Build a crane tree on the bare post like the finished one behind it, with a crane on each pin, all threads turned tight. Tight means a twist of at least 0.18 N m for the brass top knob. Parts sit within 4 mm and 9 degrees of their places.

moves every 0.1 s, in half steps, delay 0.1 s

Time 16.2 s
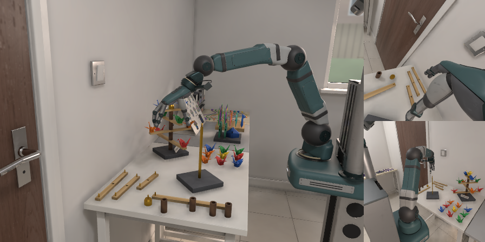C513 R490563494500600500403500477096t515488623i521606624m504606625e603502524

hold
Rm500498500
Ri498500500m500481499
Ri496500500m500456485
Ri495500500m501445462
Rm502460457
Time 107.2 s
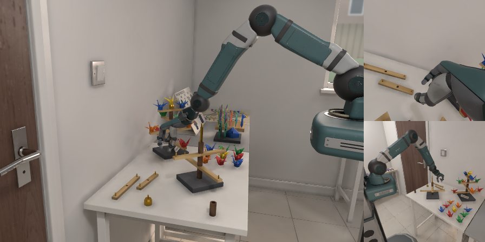C513 R479595515486598486419497559015t515526624i515569625m507543574e561475490

R389544430510468492500
R398546434510472494500
R411548439507476495500
R436548455505482497500
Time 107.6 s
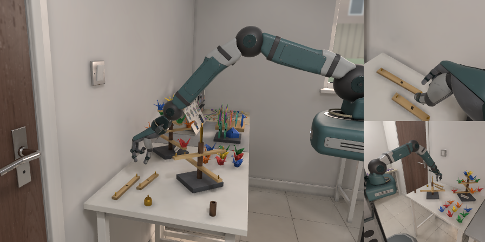C513 R459603504494599490409499541015t515526624i515569625m507543574e550493483

R462542471504490499500
R481526483
R494510492500498502500
hold
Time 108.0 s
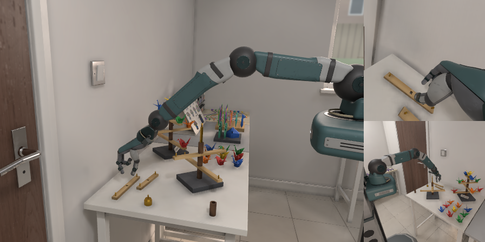C513 R448612496498600493405500530015t515526624i515569625m507543574e546507480

hold
R500508500
R500518500500500500500
R500530498
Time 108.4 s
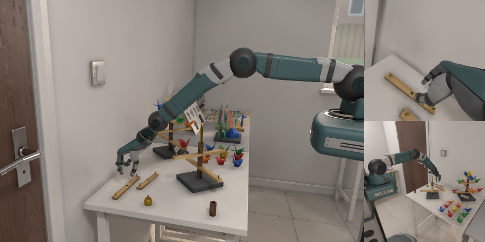C513 R447613496498600493405500530015t515526624i515569625m507543574e546508480

R498534498
R498534498
R500534498
R500530498
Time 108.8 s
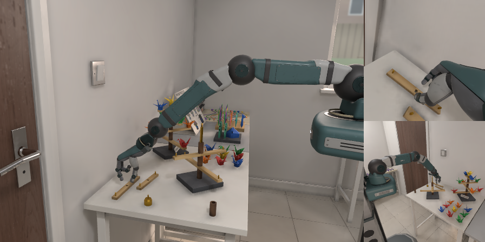C513 R447620495498600493405500530015t515526624i515569625m507543574e546514480

R498524498
R500516498
hold
hold
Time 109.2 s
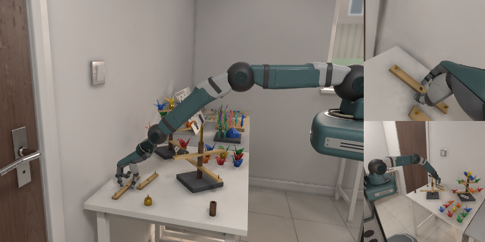C513 R447625495498600493404500530015t515526624i515569625m507543574e545519480

Rt500504500i500495500
R500500502
Rt500504500i500495500
Rt499503500i500495500
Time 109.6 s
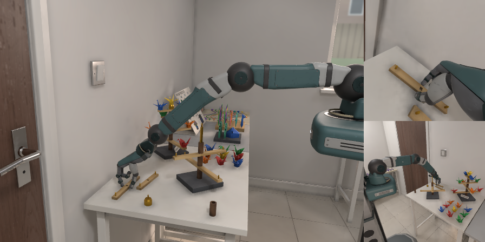C513 R447625495498600493404500530010t516529624i515565626m507543574e545519480

Rt499503500i500495500
Rt500503500i501494500
Ri501496498
Rt501506498i501493497m500500497
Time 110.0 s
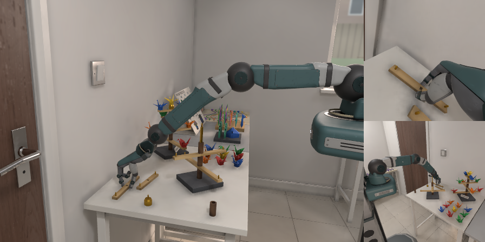C513 R447625495498600493405500530008t515530625i516562626m506543574e545519480

hold
R500498500t501508498i501493499m500500497
R500480500m500500497
R502460500m500500497
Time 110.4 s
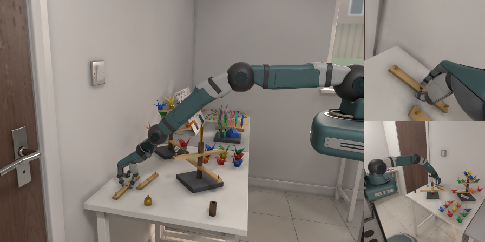C513 R447625495498600493404500530007t515530624i516561625m507543571e545519480

R506438512500502500500
R513428525500504500500m500500497
R525420553500508500500
R540420577500514500500m500500497
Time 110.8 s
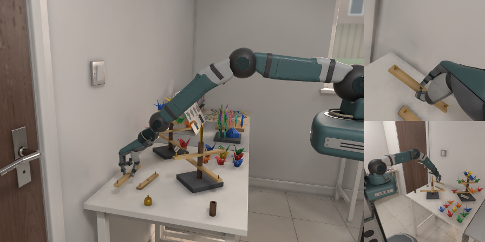C513 R449612498497600493405499532007t515531624i516561626m507544567e546507481

R551422592500516500500
R558428597500518498500
R564434597498518498500
R571434594500518498500
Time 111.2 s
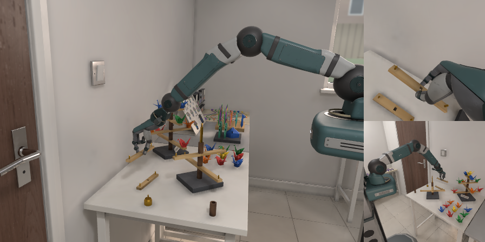C513 R460596517496600493410499543007t515531624i516562626m507544565e553490488

R582432582500518500500
R591428568500516500500m500501499
R601426544500514498500
R608428521500510498500
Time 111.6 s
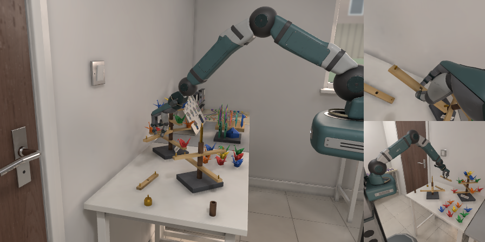C513 R475583531495600494415499553007t515531624i516562626m507544565e564474494

R612430497500508498500
R612432476498506498500
R611436464498504498500
R609442455498504498500
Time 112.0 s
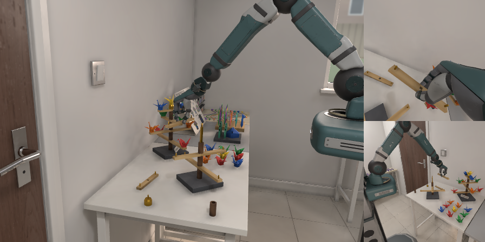C513 R500567530495600494419499558007t515531624i516562626m507545564e580455490

R604452450
R595466452
R568486462
R540504476
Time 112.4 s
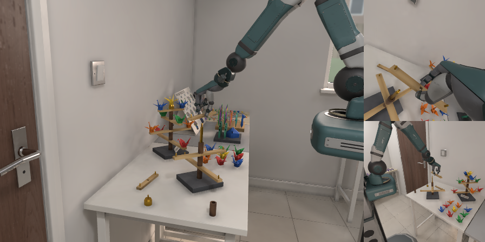C513 R521558521495600494420499560007t515531624i516562626m507545564e598442481

R517510489
hold
hold
hold
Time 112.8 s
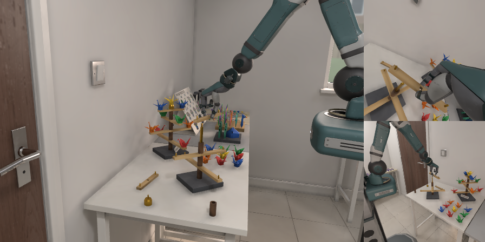C513 R525559519495600494420500560007t515531624i516562626m507545564e602440479

R498512500
R498522500502498500500
R496518501507488495500t502507499
R491508502512478492500
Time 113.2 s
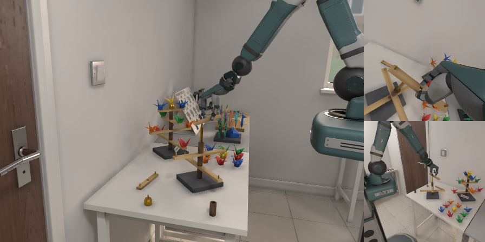C513 R524562519496600495419500558007t515531624i516562626m507545564e600441480

R487502501519470490500
R485502501521464488500
R485502501525462489500
R486504499525462491500
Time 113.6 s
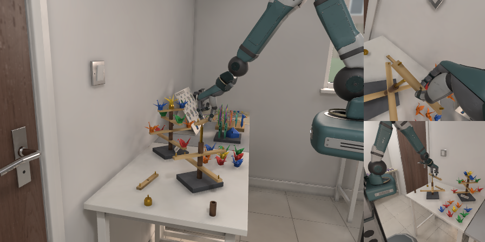C513 R522563520503600508408500538007t516531625i516561626m507545564e598442480

R486504499526462494500
R484502498528464496500
R486504497530464496500
R489504495529464498500
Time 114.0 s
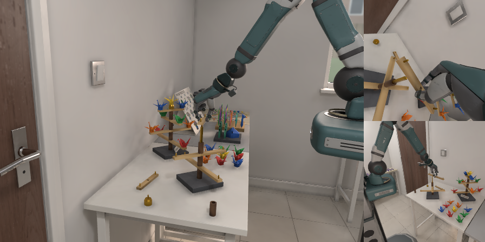C513 R519563520503596529401499512007t517531625i516561626m507545564e595443480

R489506493531464499500
R490506491533466501500
R492508492534468506500
R492508492535470508500
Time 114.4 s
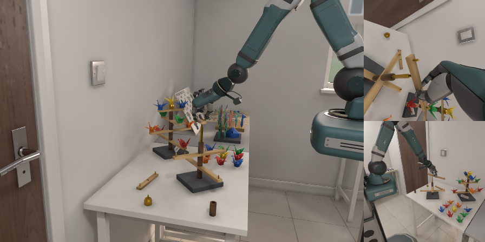C513 R516564520493587550401500486007t517531625i516561626m507545564e593444480

R494508492535472508500
R495508493535476508500
R497506495531480509500
R499506496523486509500
